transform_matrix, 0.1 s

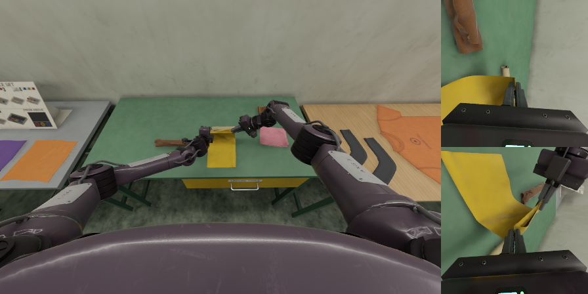R 669 -75 1000, 19 74 -65, 16 63 76, 2. L 662 67 1000, 86 -14 -50, 49 -8 87, 3. Base. Head 0 56. Camera 130 0 1642, 55 0 -83, 0 -100 0
right matrix: -0.969 0.160 0.187 0.669 0.246 0.625 0.741 -0.075 0.002 0.764 -0.645 1.000; gripper: 0.002
left matrix: 0.159 0.492 0.856 0.662 0.987 -0.081 -0.137 0.067 0.002 0.867 -0.499 1.000; gripper: 0.003
base: 0.000 0.000 0.000
head: -0.002 0.978

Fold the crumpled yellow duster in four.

right matrix: -0.967 0.159 0.197 0.682 0.253 0.624 0.739 -0.077 -0.005 0.765 -0.644 0.992; gripper: 0.000
left matrix: 0.160 0.491 0.856 0.671 0.987 -0.082 -0.138 0.067 0.003 0.867 -0.498 0.994; gripper: 0.001
